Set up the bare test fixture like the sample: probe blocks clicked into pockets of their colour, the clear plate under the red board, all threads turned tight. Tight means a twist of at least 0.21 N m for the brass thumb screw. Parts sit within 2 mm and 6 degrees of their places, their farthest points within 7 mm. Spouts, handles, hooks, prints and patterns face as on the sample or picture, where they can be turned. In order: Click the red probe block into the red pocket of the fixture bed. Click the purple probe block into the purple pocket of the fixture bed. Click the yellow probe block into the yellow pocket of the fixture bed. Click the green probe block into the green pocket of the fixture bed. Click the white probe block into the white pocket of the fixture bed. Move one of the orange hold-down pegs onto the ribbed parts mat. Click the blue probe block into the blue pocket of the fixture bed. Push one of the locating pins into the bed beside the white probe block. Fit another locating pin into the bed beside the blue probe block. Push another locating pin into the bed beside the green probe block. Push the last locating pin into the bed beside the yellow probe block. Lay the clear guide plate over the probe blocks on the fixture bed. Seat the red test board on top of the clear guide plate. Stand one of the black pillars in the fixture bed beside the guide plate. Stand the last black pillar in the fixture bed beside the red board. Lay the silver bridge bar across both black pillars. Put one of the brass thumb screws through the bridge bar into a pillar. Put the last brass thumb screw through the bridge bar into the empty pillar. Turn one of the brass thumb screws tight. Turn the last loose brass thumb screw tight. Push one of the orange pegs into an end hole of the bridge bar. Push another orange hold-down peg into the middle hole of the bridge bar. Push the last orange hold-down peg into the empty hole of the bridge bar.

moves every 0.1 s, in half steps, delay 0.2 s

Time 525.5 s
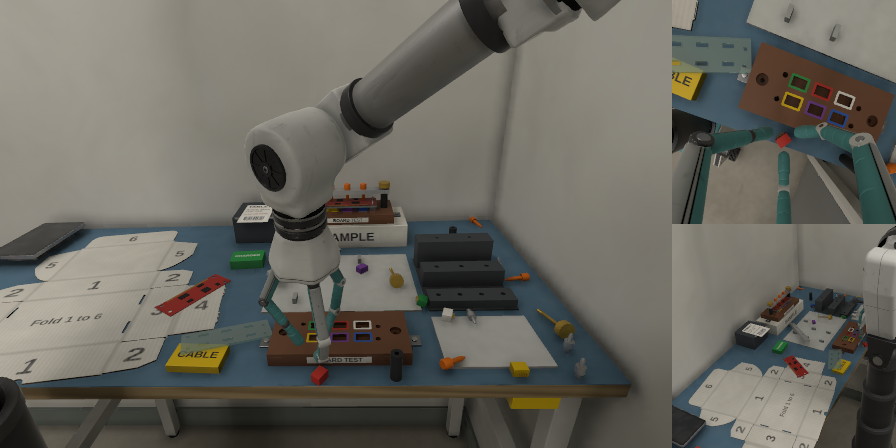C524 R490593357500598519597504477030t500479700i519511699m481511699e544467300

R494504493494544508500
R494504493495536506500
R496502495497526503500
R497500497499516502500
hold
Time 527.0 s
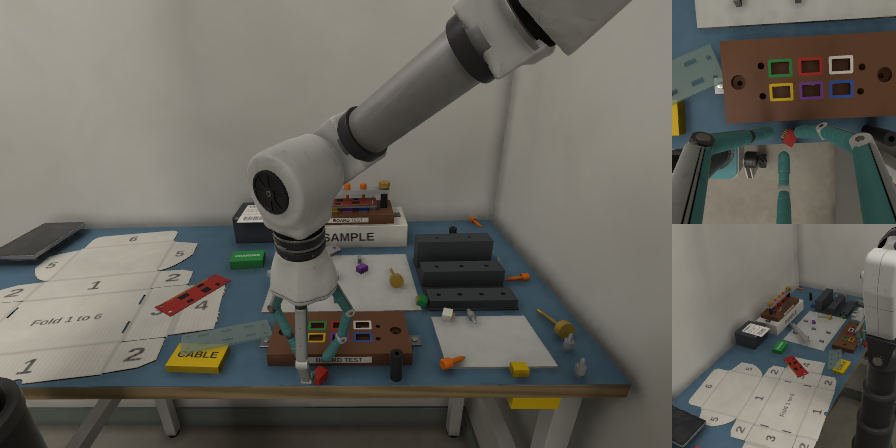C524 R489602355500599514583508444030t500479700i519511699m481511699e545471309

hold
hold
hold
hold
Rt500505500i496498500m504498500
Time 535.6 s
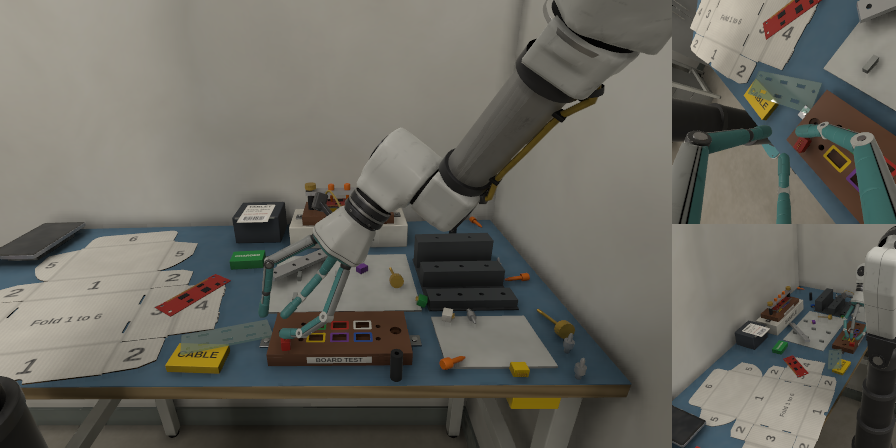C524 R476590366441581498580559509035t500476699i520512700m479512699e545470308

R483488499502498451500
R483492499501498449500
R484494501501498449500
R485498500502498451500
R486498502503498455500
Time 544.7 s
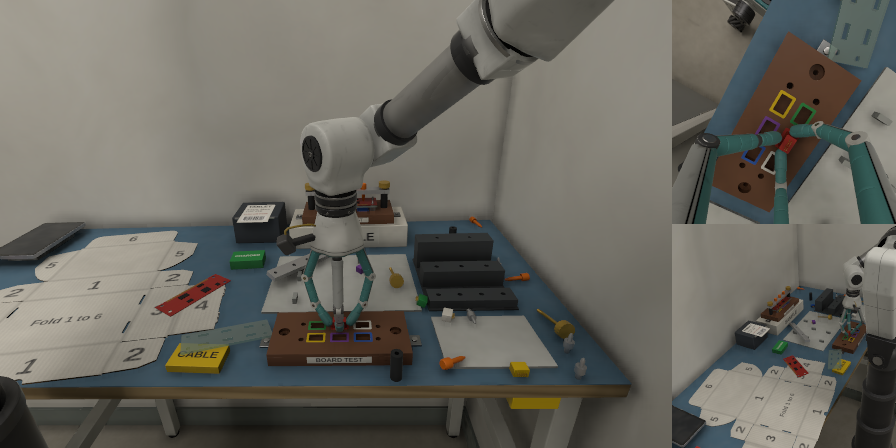C524 R499601377499600502501498600018t500489696i517506699m483505698e545475321

Rm497502500
Rm498501500
R498492499
R498484499m501500500
R498474499t500497503i495502501m504502501
R498470499
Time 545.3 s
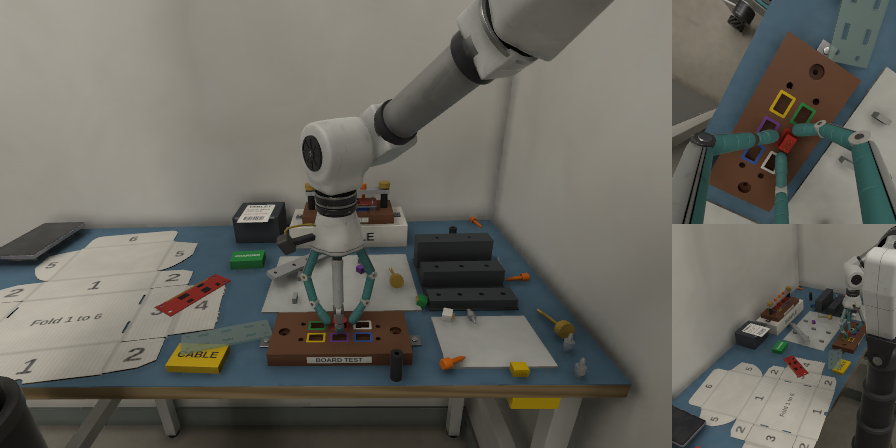C524 R499600377499600502501498600026t500486696i520507699m479508698e545475320

R496474501499500498500t500499503i495501501m504501501
R497482503t500503501i495498500m504498500
R495492506498500499500t500505500i495497500m504498500
R497498505t500506500i495497500m504498500
R497504503t500505500i495497500m504498500
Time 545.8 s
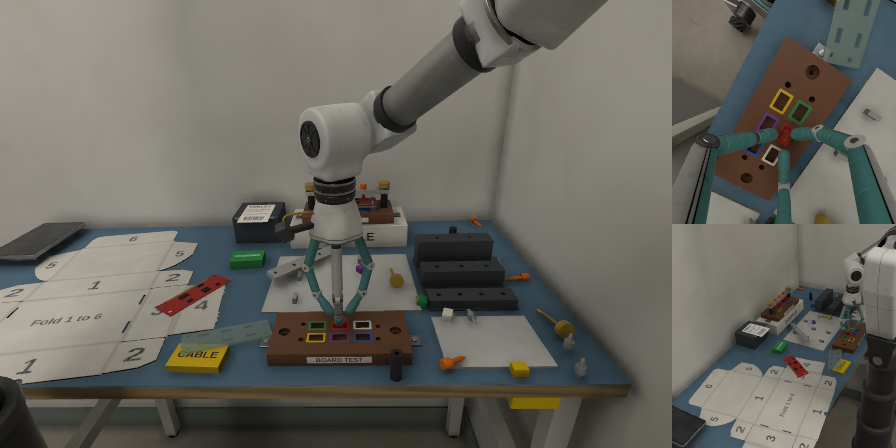C524 R499596377500600502501498600019t500485700i513508700m485509699e545473319

R497510503498500499500t500505500i495497500m504498500e499502517
R496518501t500506500i495497500m504498500
R498522501t500505500i495497500m504498500
R499524498t500501500i496498500m504498500
R501528496m504497500
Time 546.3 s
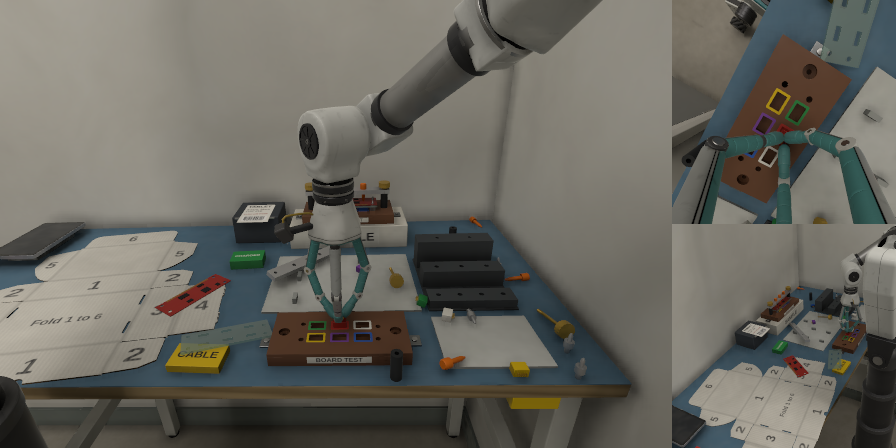C524 R499598378500600500501500600003t500493700i505503699m491506699e545474322

R501528498m504497500
R501528496
R501524496t500500501
R501520496
R501508496t500494500i508503500m497502500
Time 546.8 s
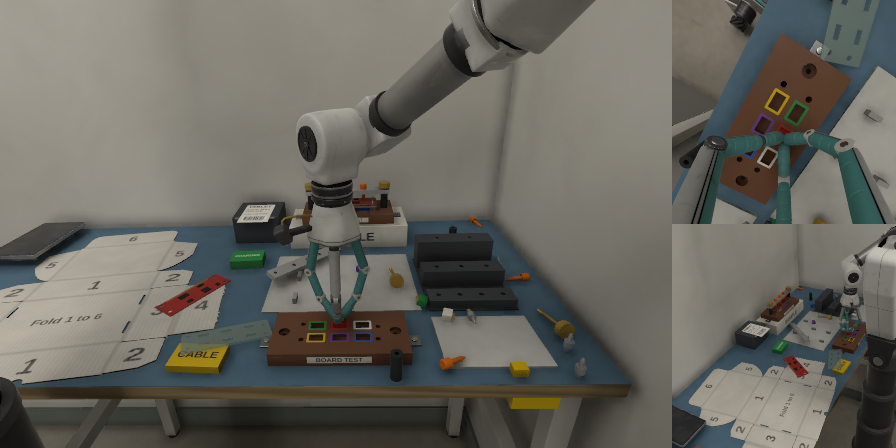C524 R499598378500600501501499600002t500493699i504503699m492505699e545474323

R501492496t500493500i510504500
R501478496t500492500i511504500m496503500
R499466496t500493500i514506501m489505501
R497466497t500493500i507504500
Rt500496500i503502500m495503500
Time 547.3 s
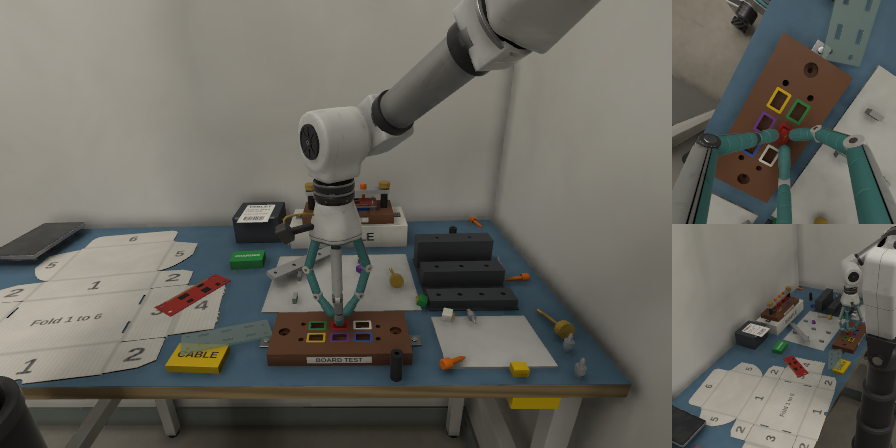C524 R499597378500600500501500600016t500485699i514507699m489507699e545474322

Ri499500500m499501500
hold
hold
R501496516500504500500t500496500i502502500m497501500
R505496536500508500500
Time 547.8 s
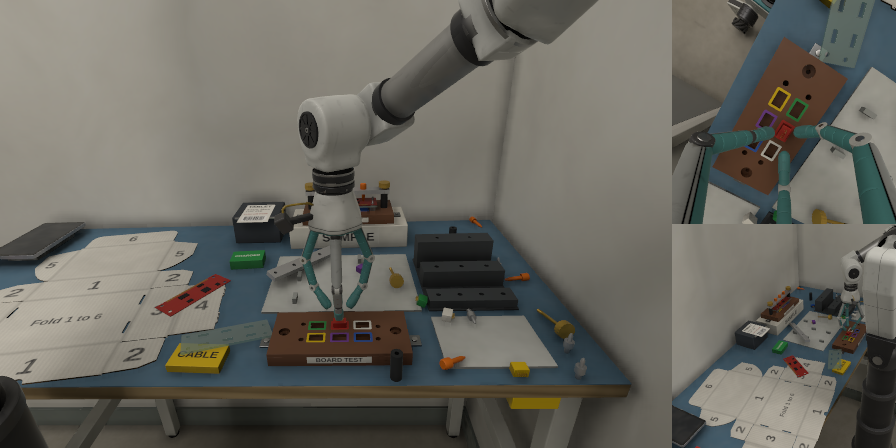C524 R499594378500600500501500600029t500480699i518510699m482511699e545473320

R511494572500514500500t500497500
R515492600500520500500
R520490623500524500500e490512576
R524490635502524499500
R526492641502524499500
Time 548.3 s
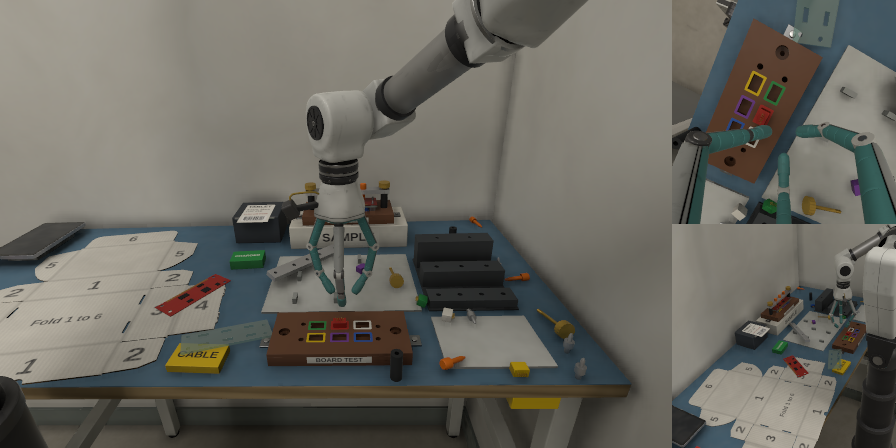C524 R501593390500600500509500600035t500476699i520512699m479512699e545474326

R526496642502524499500
R525502639502526499500
R522506627502524499500
R517508604501522498500
R510508576502516499500
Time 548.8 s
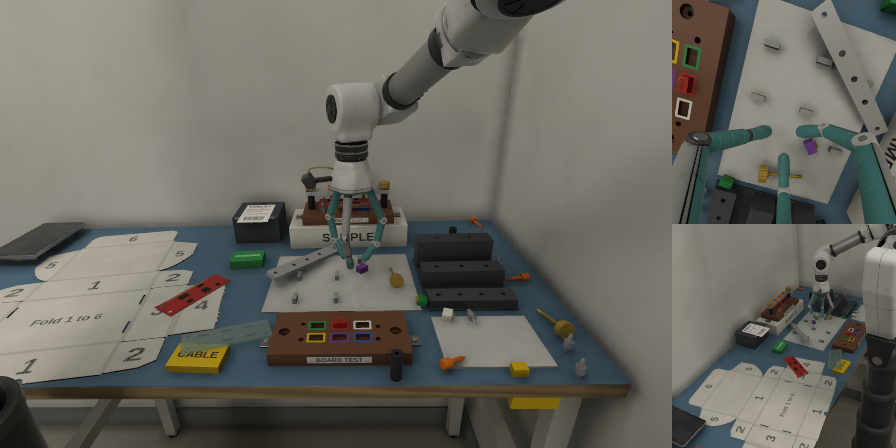C524 R507593419500600500527500596035t500476699i520512699m479512699e540478345

R505504544502510499500
hold
R499498504
hold
hold
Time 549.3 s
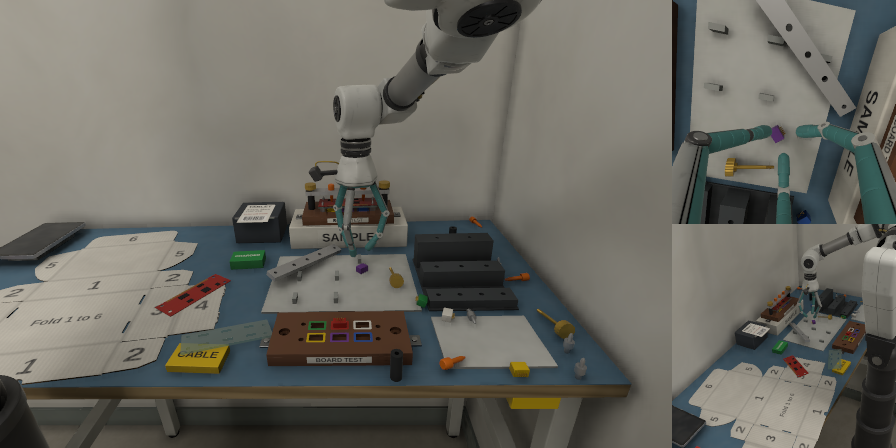C524 R509594432500600500535500594035t500476699i520512699m479512699e535482356

hold
R499508498
R499520498500502500500
R499534498e491512513
R499542496
R499542496
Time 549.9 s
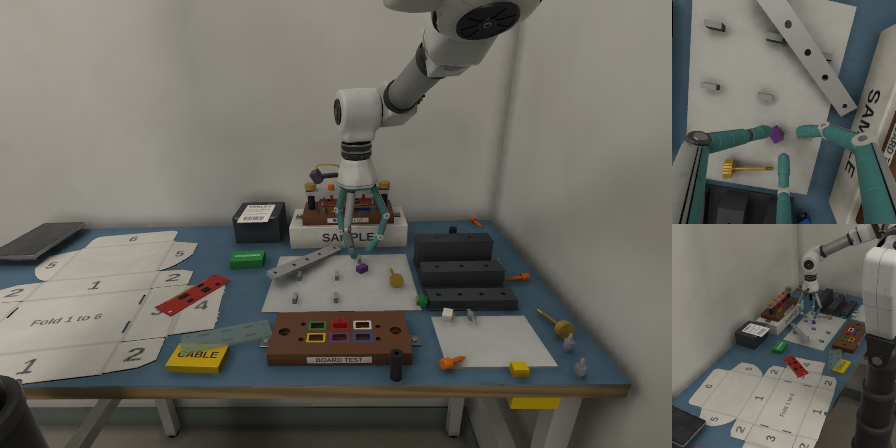C524 R510596432500600500536500593035t500476699i520512699m479512699e535482356

R497538497
R497528497
R498518499
hold
hold
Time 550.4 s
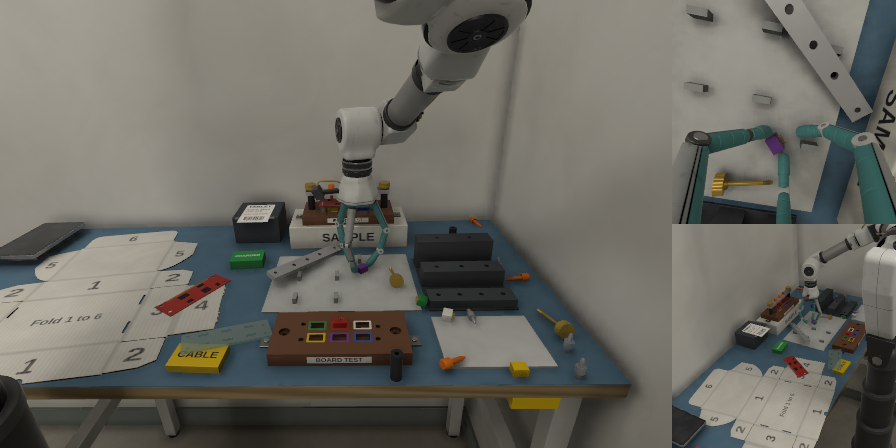C524 R510605432500600500536500593035t500476699i520512699m479512699e533485358

R498500499
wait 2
Rt500503500i498499500m502499500
R497498497t500508500i494496500m507497500
Rt500502500i498499500m502499500
Rt500506498i493495498m508496498
Rt500510497i488493496m513492496
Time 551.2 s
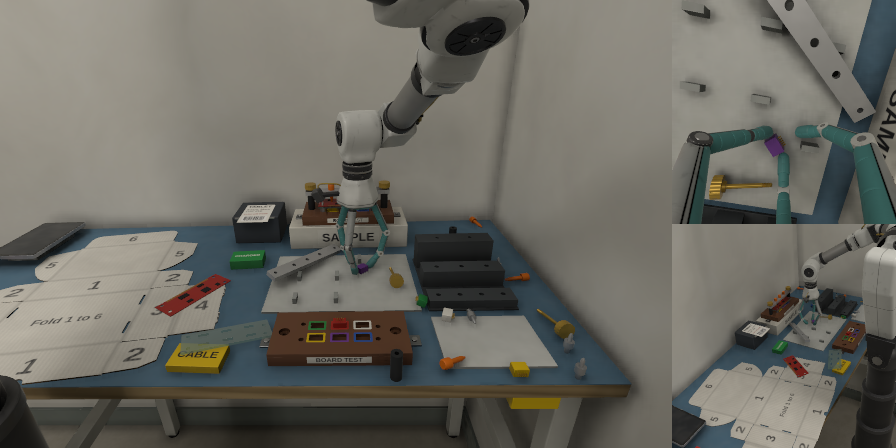C524 R510606432500600500536500593030t500479699i518511699m481511699e533486359

Rt500511497i486492496m514492496
R498496499499502498500i491495497m511491496
R497490497t500510498m509488496
R498482494501506496500t500508498i498499500m507489497
R498472488504512493500t500506498i500501500m505490497
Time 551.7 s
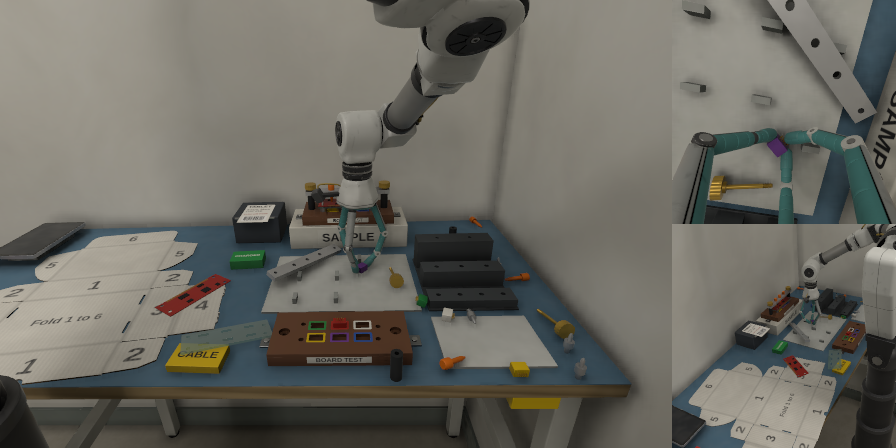C524 R510606431500600500536500593014t500483698i507504696m488511698e533486359

R499466482507520489500m505489497
R499464475510528484500
R499466469513534479500t500507498i499499500
R500470465515538479500
R501470462516540478500t500508498i498498500m507490497
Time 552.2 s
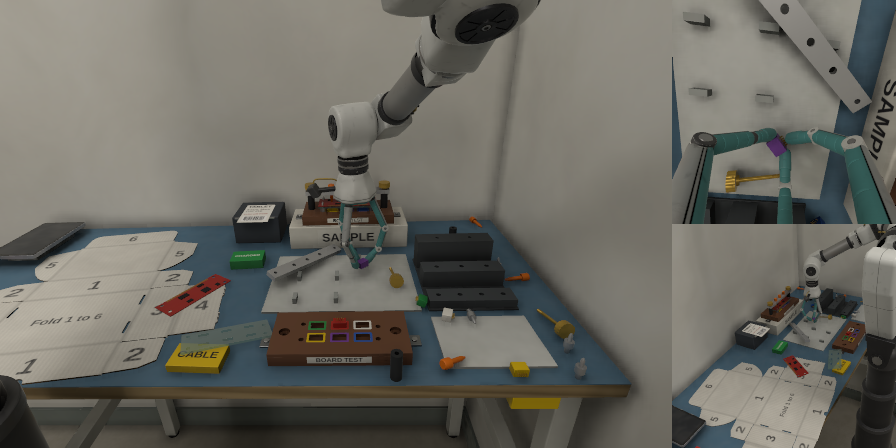C524 R511601429506600503545495589015t500483699i507505696m486509699e535483356

R501474460518542478500t500509498i497498499m507489497
R500476458518542478500m508488496
R500478458521540479500t500510497i496498498m510487495
R501480456523540480500
R503482453523540480500i497498499
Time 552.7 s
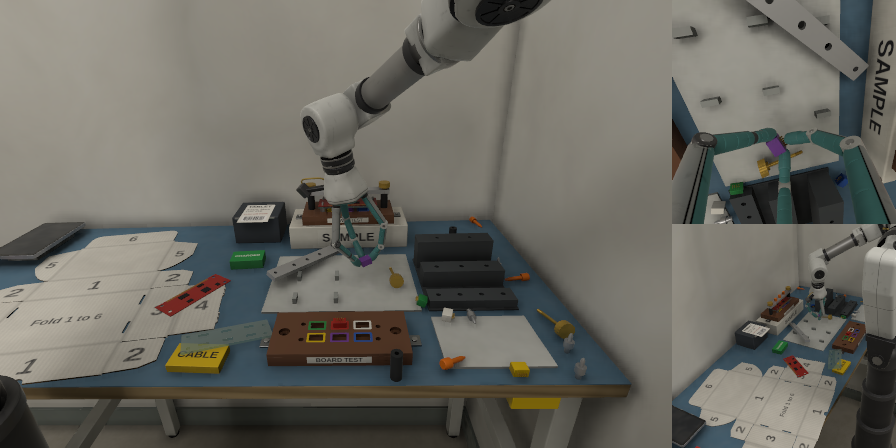C524 R512596423523597511566477572015t500483699i506504696m486509699e538479351

R503486453525540480500
R503488453526538482500
R504490451528538481500
R504490451530536483500
R504492451530536483500
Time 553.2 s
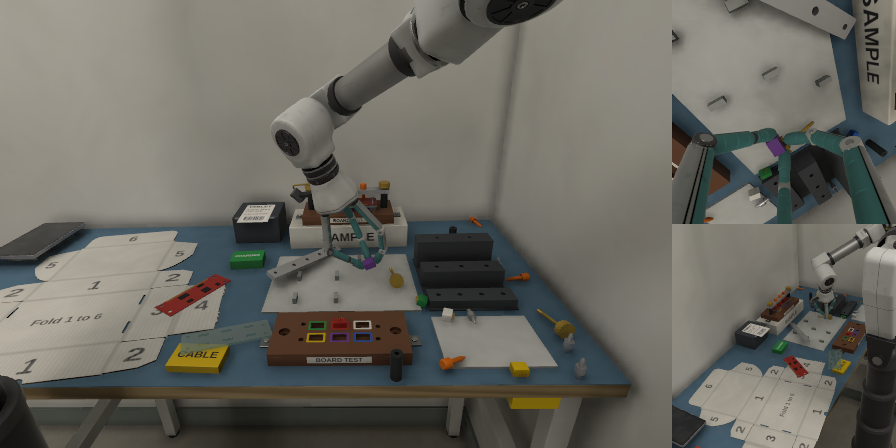C524 R514592414539590518578457546014t500483699i505503696m486509699e539480348

R502492451531534484500
R502494451533534484500
R502496451535532485500
R504498451535532485500e494524502
R505500453538532487500
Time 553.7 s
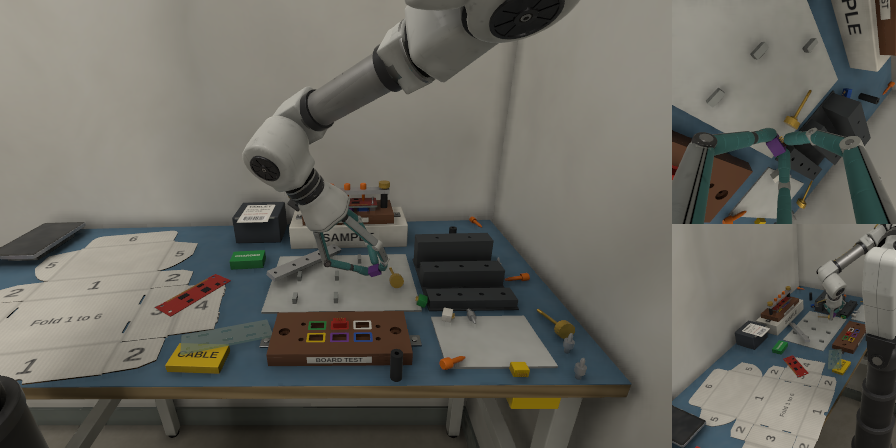C524 R516591405555580524580441515014t500483699i505503696m486509699e539483346

R505502453538530487500
R501504454538528488500i498499499m510486495e483520528
R501504454540528488500e472504565
R502504458540526488500e457494594
R504504459542526487500e449498601
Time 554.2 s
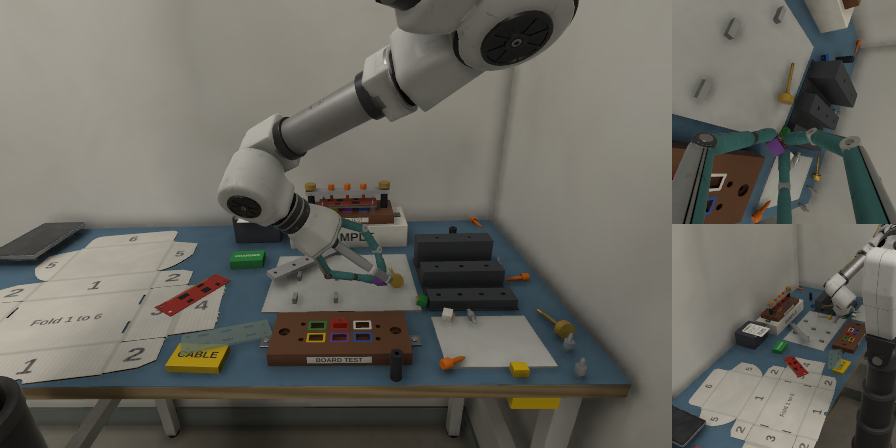C524 R518590395567567530573435482014t500483699i505503696m486509699e537489348

R507504460542524487500e444512592
R507506460544522487500e444526577
R506508463545522489500e444538563
R504512465543520489500e446546550
R502516470539518490500e453548537
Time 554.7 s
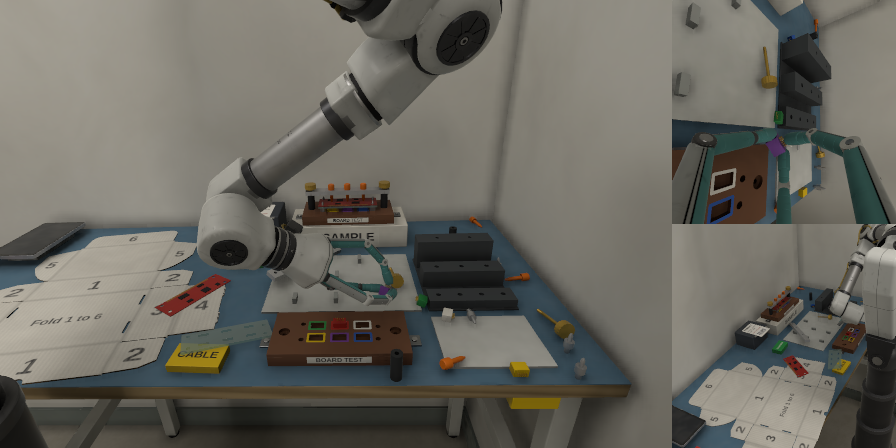C524 R520591388578552535562439451014t500483699i505504696m485508699e527490367

R501522475531514493500e447544539
R499522484522510496500e457534530
R499520490514506498500i499499499e470524519
R498512494
R499506496
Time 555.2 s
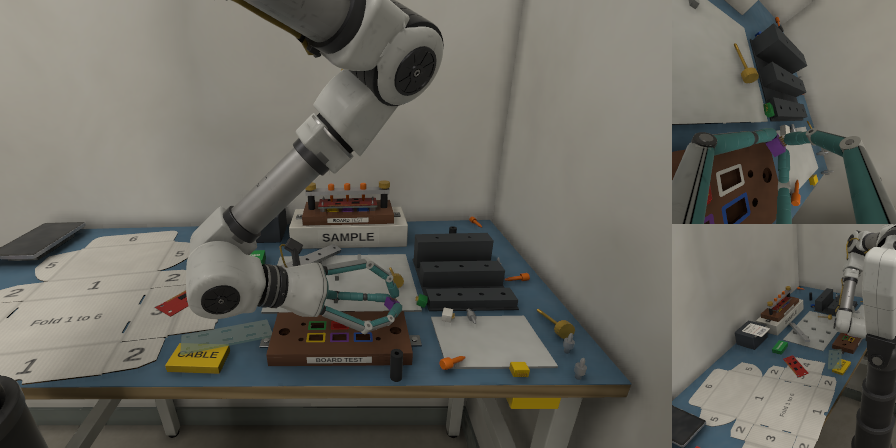C524 R522594382585537538552451430014t500483699i505504696m485508699e516500376

hold
hold
hold
R498500499
R499502498501500502500i500499500
R499506498
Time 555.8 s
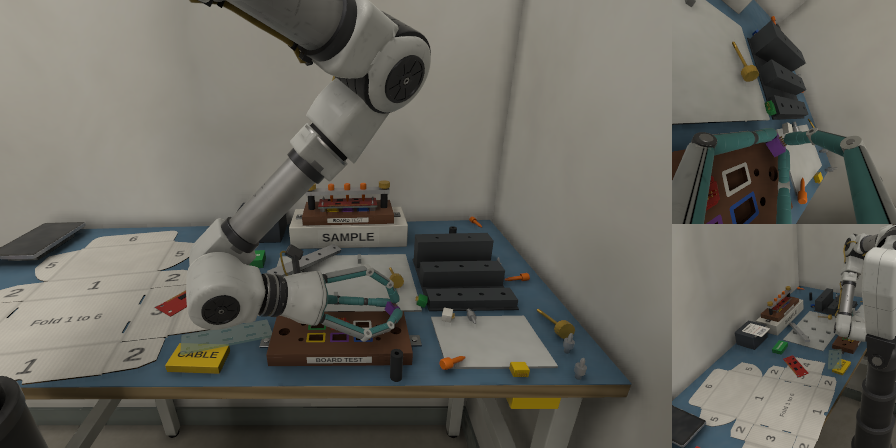C524 R522596382585536537551453428014t500483699i506504696m485508699e514502377

R499508498501500504500
R497508497
R495506497
R495504497
hold
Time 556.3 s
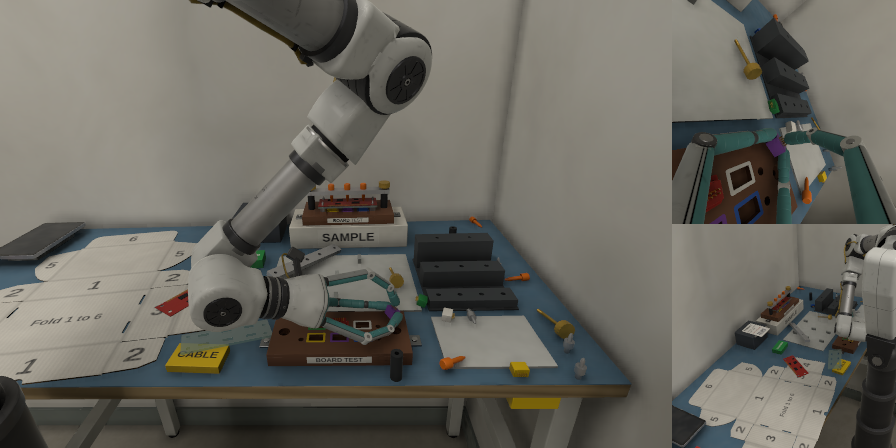C524 R522598382585538537552454428015t500483699i506503696m485508699e514502377

hold
hold
Rt500505499m505493498
Rt500499500i499500500m500500501
Ri501501500m499500500
Rt500498500i502501500m498500500
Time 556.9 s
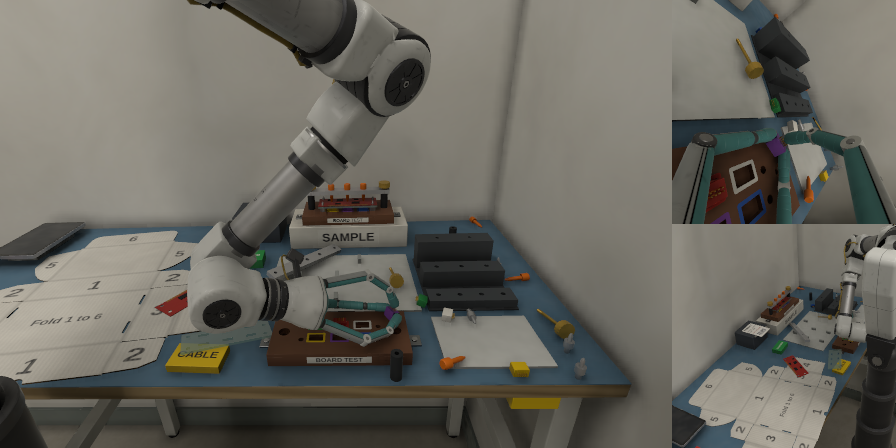C524 R521598382585538537552454428015t500483699i506504696m485509699e514503377

Rt500498500i503501500m498500499
Rt500497500i503501500m497501500
Rt500494500i510505502m495502500
Rt500496500i511506502
Ri509506502
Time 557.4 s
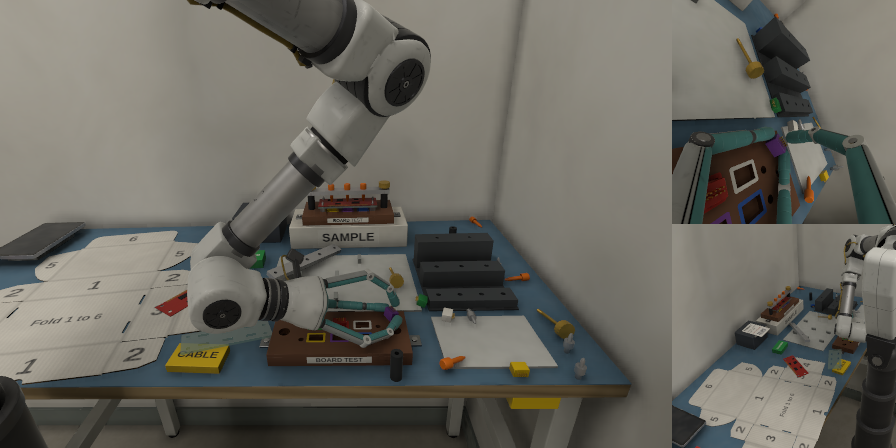C524 R521598382585538537552454428021t500479699i509505696m483510699e514503377

Ri505503501
hold
Ri502501501
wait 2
R495492497502500501500
R492484494502502506500t500501500i499500500m501500500
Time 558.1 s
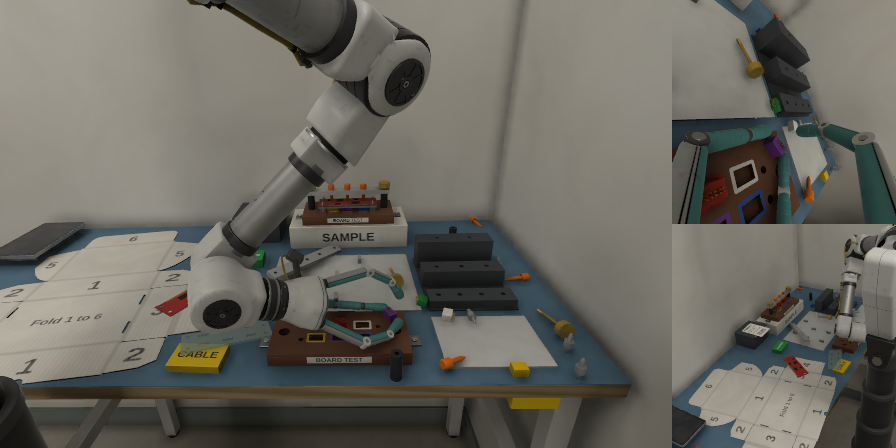C524 R521598382585538537552454428036t500475699i522512699m479512699e514503377

R490474495504504513500t500503500i495497499m505497499
R490468495504508522500t500507498i489494497m511494497
R494466495507510531500t500500501i501500500m499500500
R498468499510514539500i504502501
R499470498511516543500t500496501
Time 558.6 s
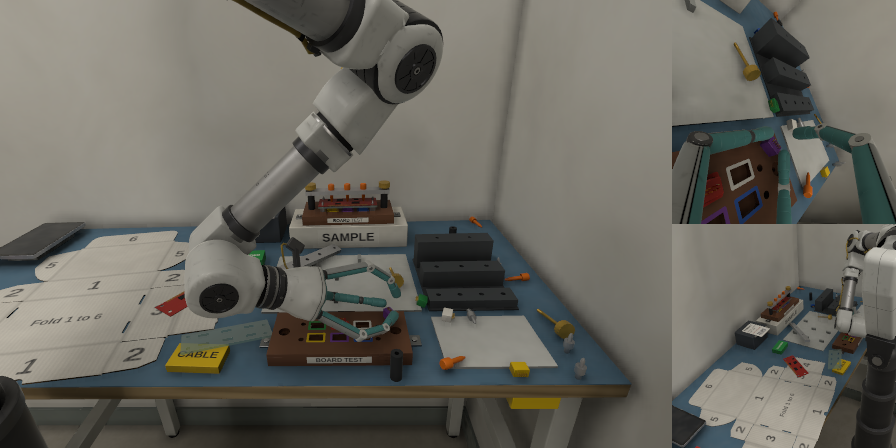C524 R520595381582544536554460426022t500480698i514508698m486508698e517499376

R500472500509518545500
R500474500507520544500e584424389
R500476500507520544500e585440358
R500478500507522544500e577454339
R502478499507522544500e562460337
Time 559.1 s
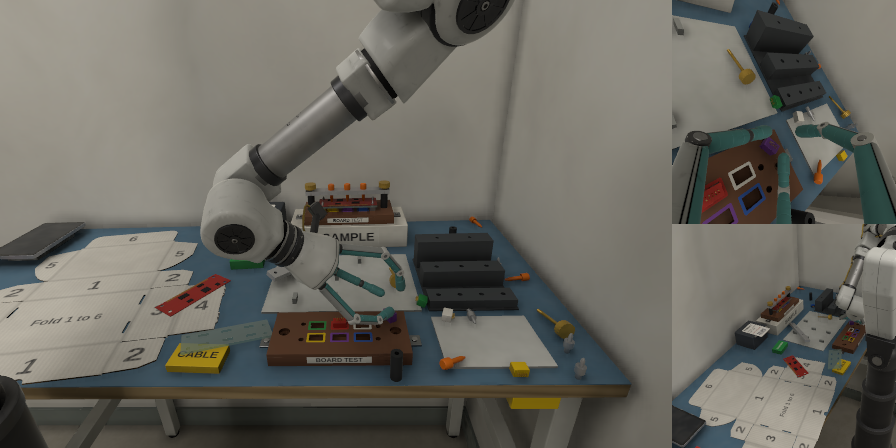C524 R520591381570565530553481417034t500476699i520511699m480511699e532483363

R502480501504524543500e547462352
R503482503502524541500
R503484503502526541500
R503484503502528541500
R502488501500530542500
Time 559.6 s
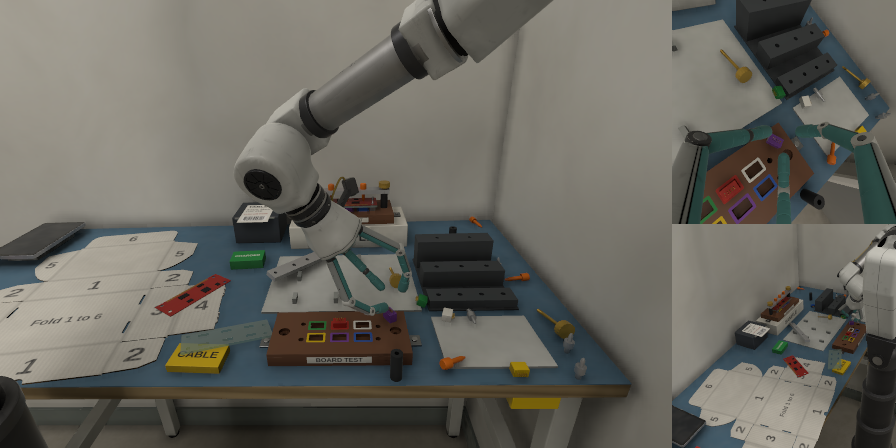C524 R519589380552583522541498409034t500476699i520512699m480511699e543474334

R502490501498530540500
R503492503497530539500
R503492503495530539500
R503494503494530537500
R505496503493530538500
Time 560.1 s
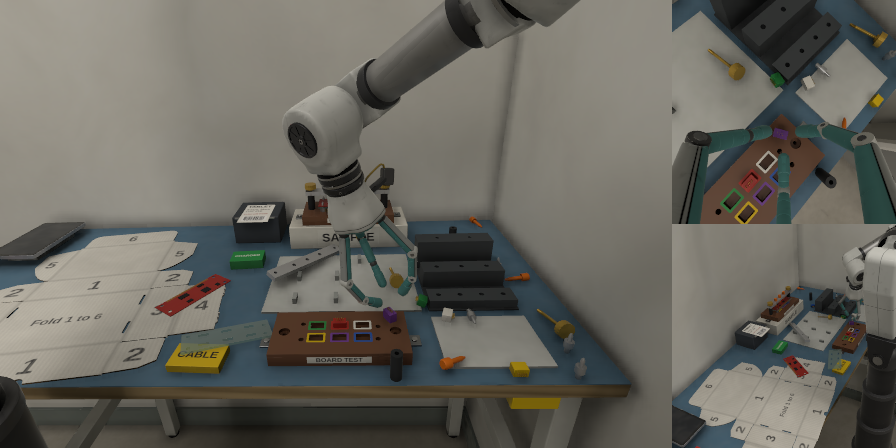C524 R519588380530595512520506402034t500476699i520512699m480511699e546470316

R505498503492530536500
R505498503491528532500
R502498501491524526500
R500498500493518519500
hold
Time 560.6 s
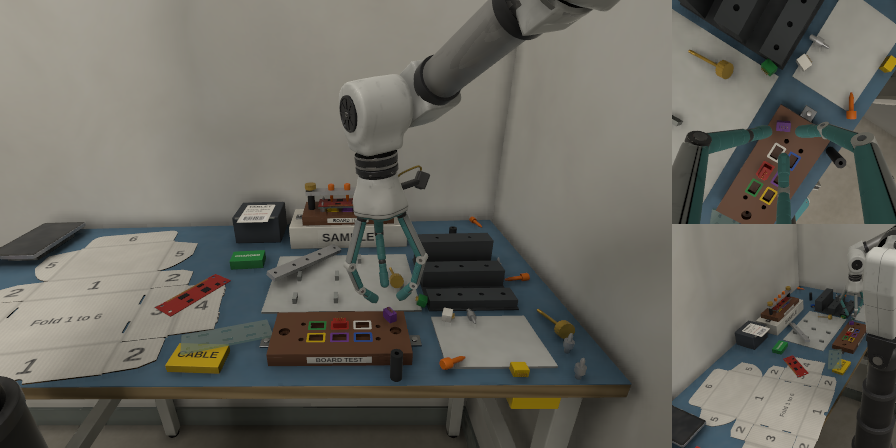C524 R519588380507600502498503400034t500476699i520512699m480511699e545469310

R498498499
hold
hold
hold
R497508497
R497520497
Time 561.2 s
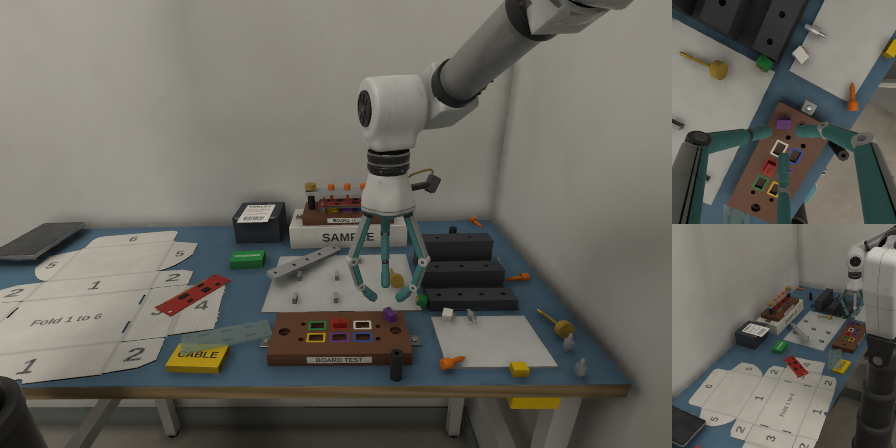C524 R519588380500600500492500400034t500476699i520512699m480511699e545469309

R495534497500502500500
R496542499
R498542499
R498538499
R497528497
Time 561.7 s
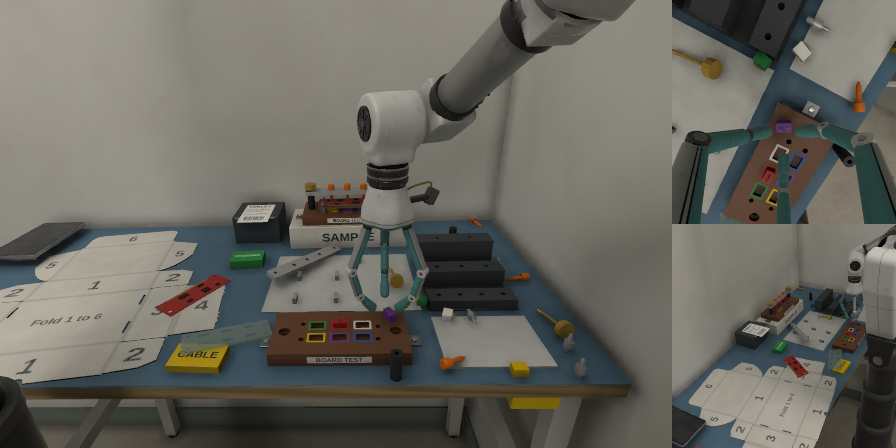C524 R518594380500600500491500400034t500476699i520512699m480511699e545470312

R498518499
R497510497
hold
hold
hold
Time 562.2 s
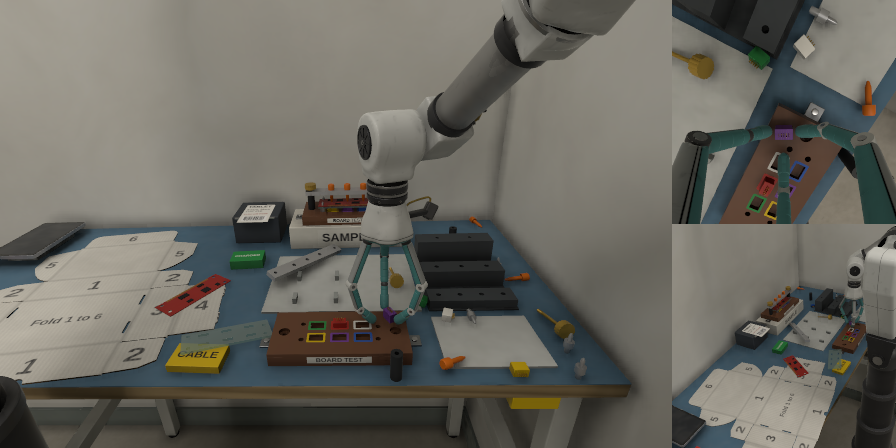C524 R518600380500600500491500400034t500476699i520512699m480511699e545471316

Rt500502500i498499500m502499500
Rt500508500i496498500m507497500
Rt500510500m508496500
Rt500504500i496498500m504498500
Ri499499500
Rt500503499i493495498m504498499
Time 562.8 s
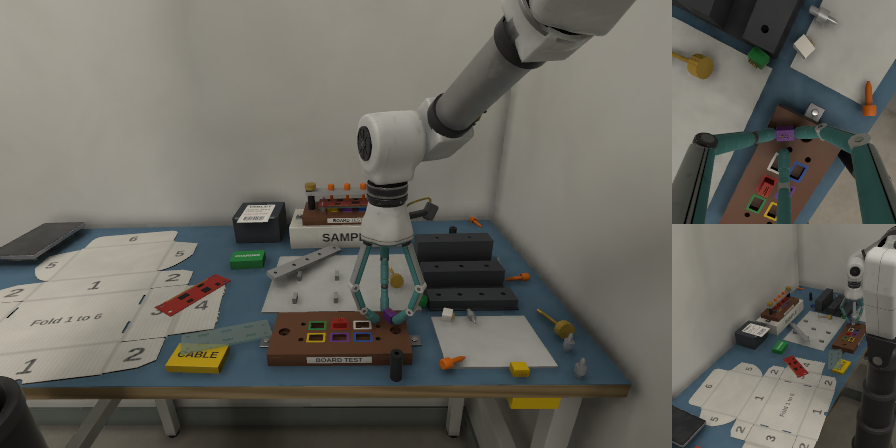C524 R518600380500600500491500400023t500484700i518511700m486508699e545471316

Rt500509497i489493496m509494496
Rt500511496i487491495m512493495
R498496499i489490495
R496490499500498500500t500510497i490487496
R493482498500494500500i490486495m503498499
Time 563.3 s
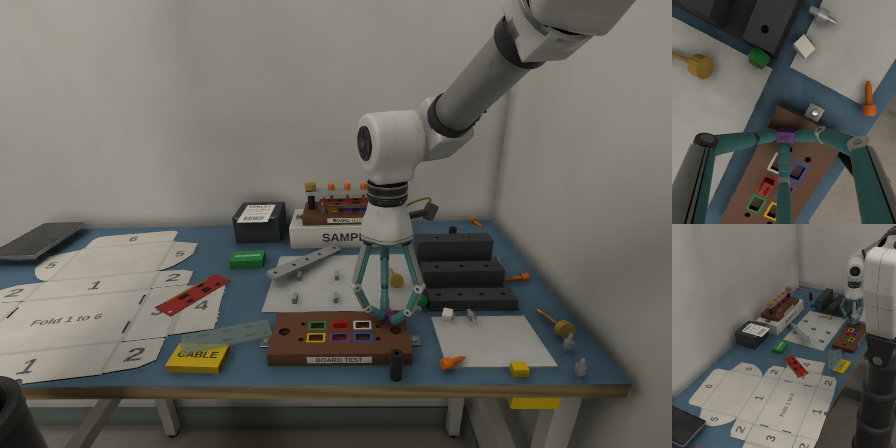C524 R518600380500600500491500400013t500485698i513512699m495503695e545471316

R489474493500484500500
R484470488502474499500
R476472484502464499500
R472476483501456498500i490485495m503499499
R467480481501450498500
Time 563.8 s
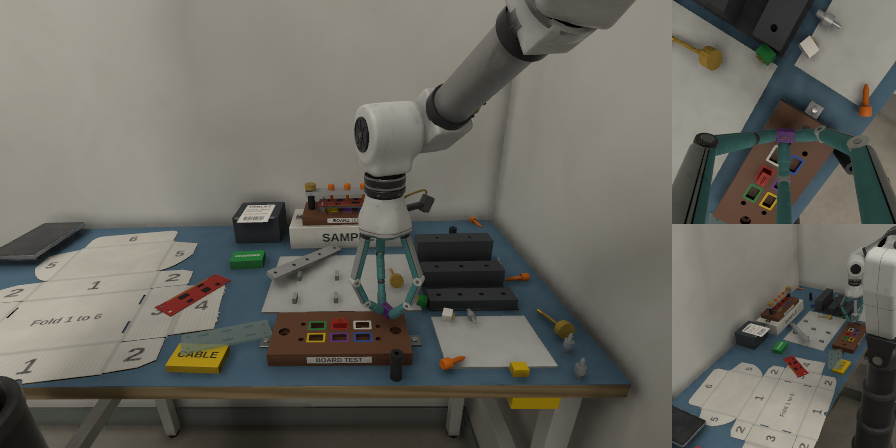C524 R517596379500600500501500400012t500485698i514511699m496502695e545470314

R465484479501448498500
R461488476501448498500
R461490476501448498500i491485495
R461494476501448498500
R461496476501450498500
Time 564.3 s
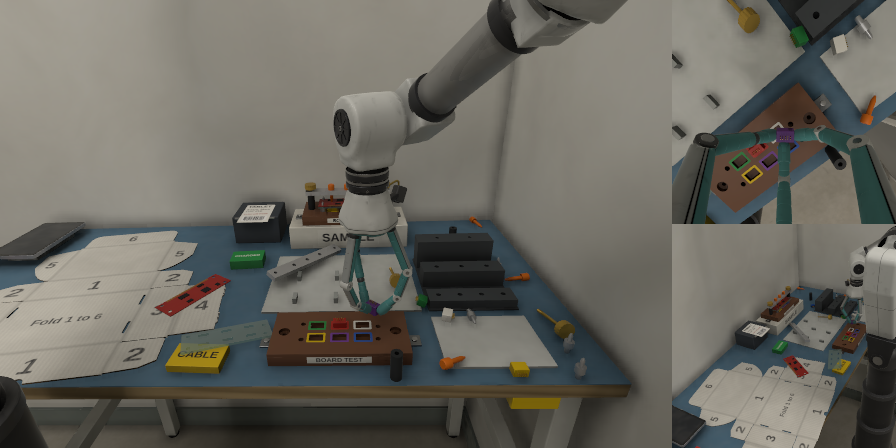C524 R511593376502600502535501406012t500485699i514510699m496502695e545470311

R461500476501450496500
R462502478501450496500
R463504480501448496500i490485495m501500500
R467506481501450496500
R472512483501454498500
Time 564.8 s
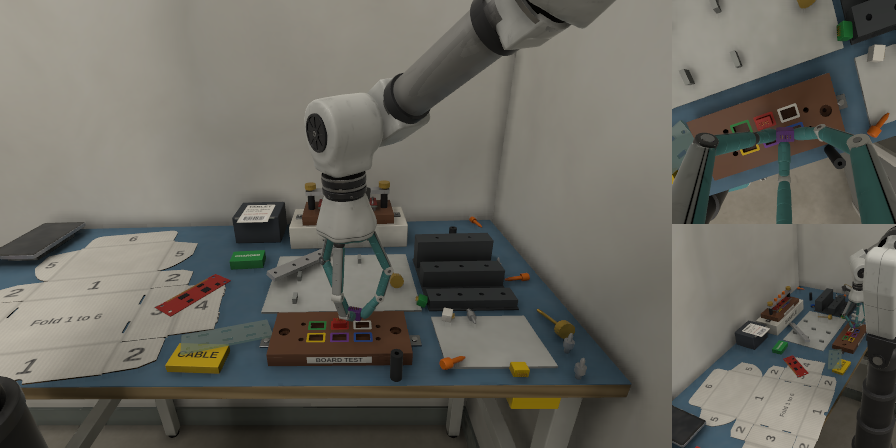C524 R504593371503600503566500425012t500485699i516510699m497502695e545470311

R476518484501462498500
R483522491499474498500
R489520493499484498500
R493514496
hold
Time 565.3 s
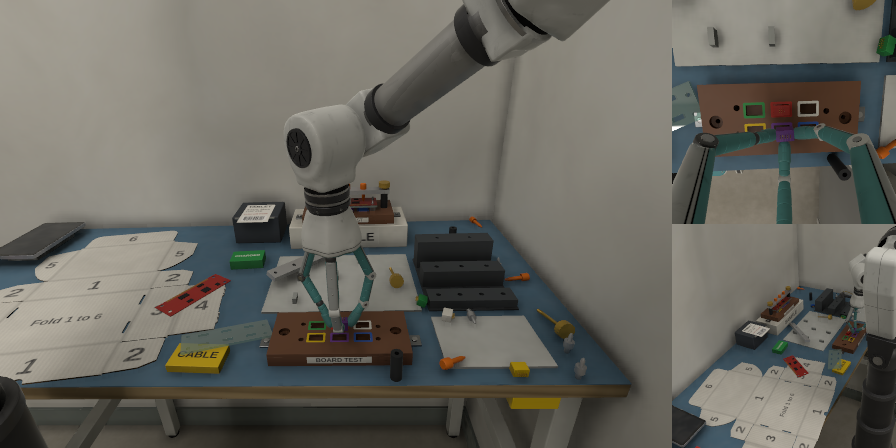C524 R499596369504600505584499446013t500485699i516509699m497503696e545471314

hold
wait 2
R498498499500502500500
R498500499499504498500
R495502497501506496500
R495504497501508496500i488486494m500499500
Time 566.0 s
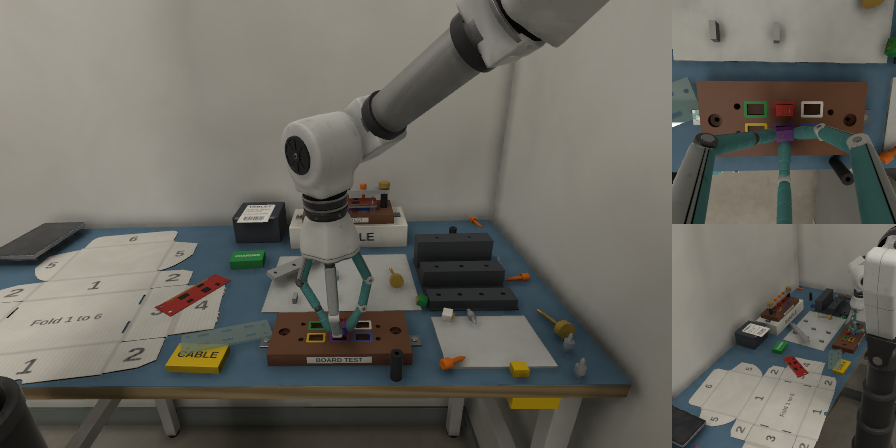C524 R499598369504600505585499448013t500485699i516509699m497503696e545472315

R495504497499508496500
R495506497499506496500
R497506497
R497506497i488487495m503498499
R497506497
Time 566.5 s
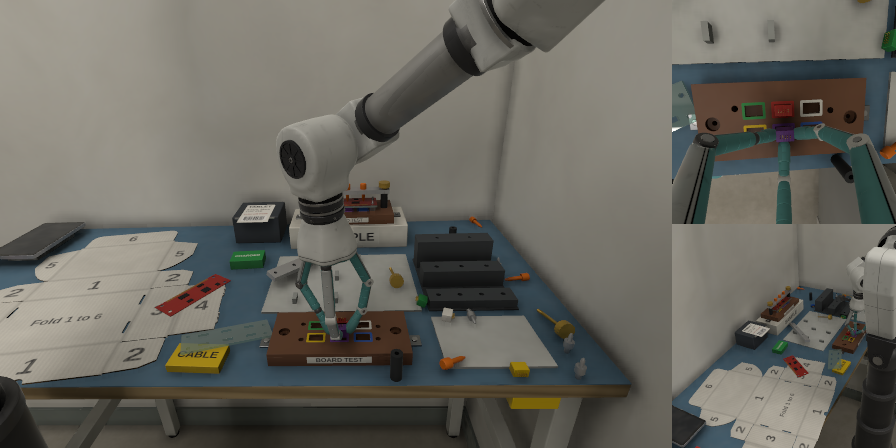C524 R498599369507600504583497444013t500485699i516509699m496502696e545472318

Ri488486495m501500500
R498502499
hold
hold
hold
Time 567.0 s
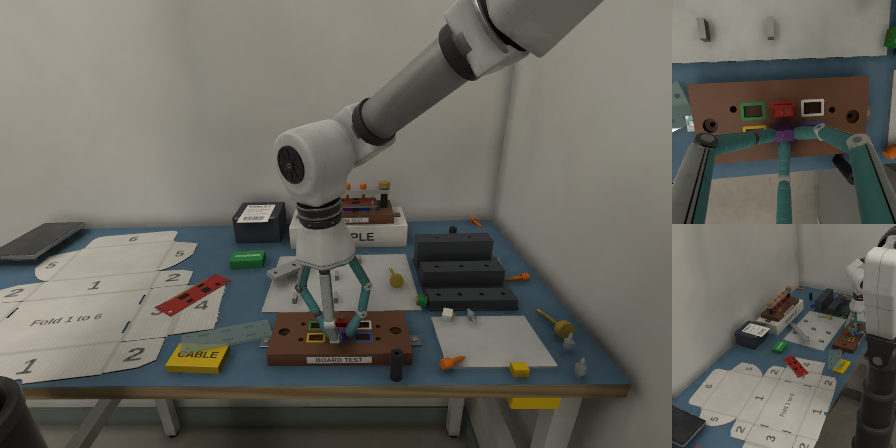C524 R498600368508600504582496443013t500485699i516509699m497502696e545473319

Rt500507498i491490496
Rt500502500i497496499
Rt500499500i501500500m499500500
Rt500499500i501501500m499501500
Rt500498500i502501500m498501500
Rt500498500i502501500m497502500
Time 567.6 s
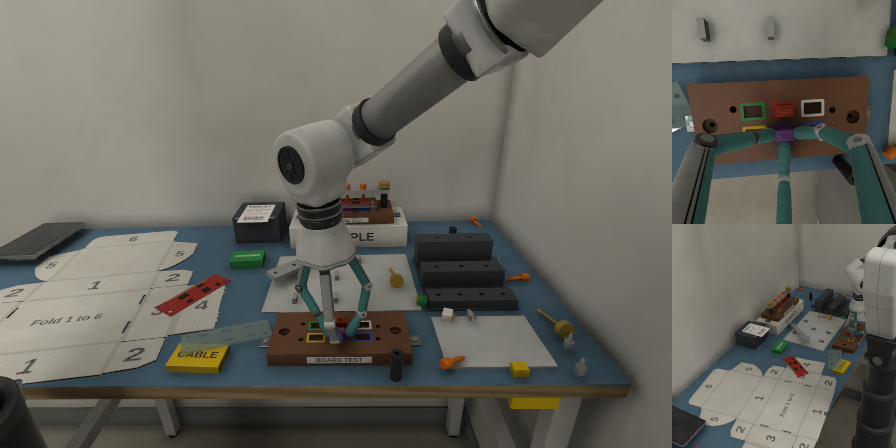C524 R498601368508600504582496443014t500483699i517510700m496502696e545473319

Rt500496500i503501500m496502500
Rt500496500
Rt500496500i500500499
Rt500497500i499499500
R498496499
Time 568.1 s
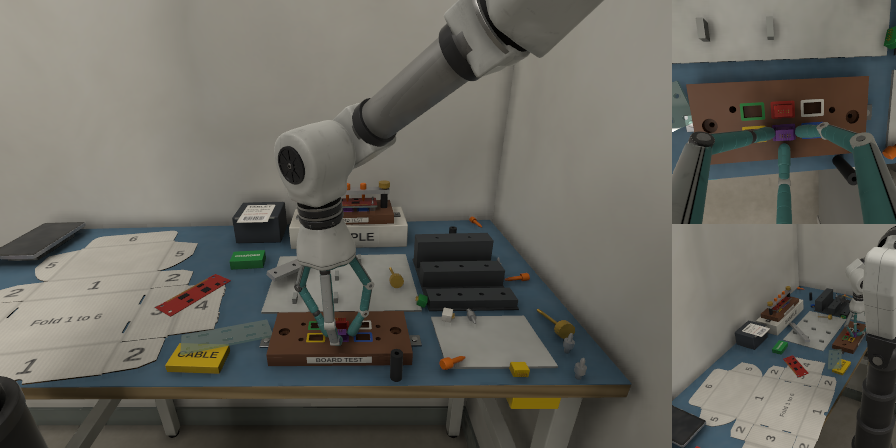C524 R498601368508600504582496443022t500480699i520512700m492505696e545473319

R498488499
R498480499t500500501i498499500m496502504
R498474501499500502500t500502501i495498500m497501504
R499472502t500503501i495498500m499500503
R499478504498502507500t500505500i495497500m504498500
R500486508496500507500t500505500i496497500m505497500
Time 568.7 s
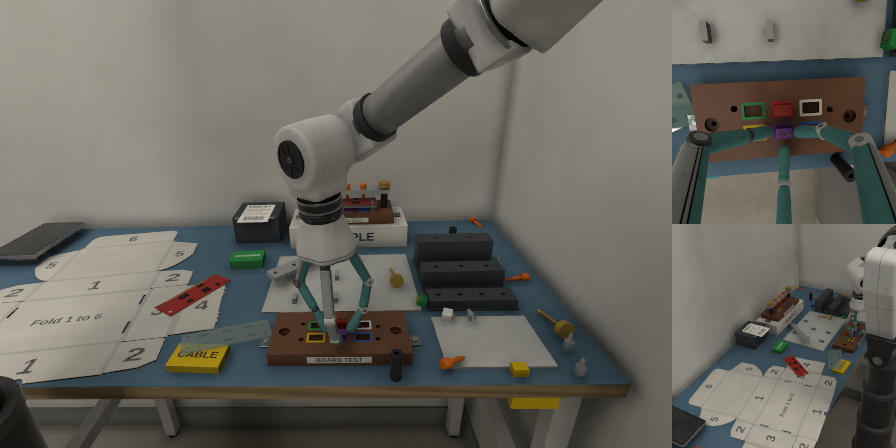C524 R499598368507600504582496444025t500477699i517510700m488507699e545472318

R500496508495500510500t500505500i496497500m505497500
R500500508494500508500t500505500i495497500m505497500
R500508506496500507500t500505500i495498500m505497500
R501514504t500505500i495498500
R498520501t500505500i495497500
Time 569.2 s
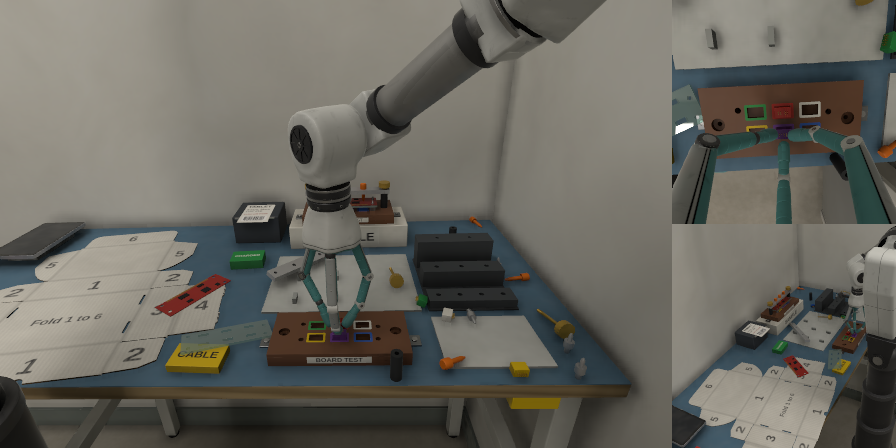C524 R499596370502600501582499443009t500485700i510506700m495503700e545471316

R498524499t500505500i495497500
R498528499t500505500
R497532497t500500499
Rt500499499
hold
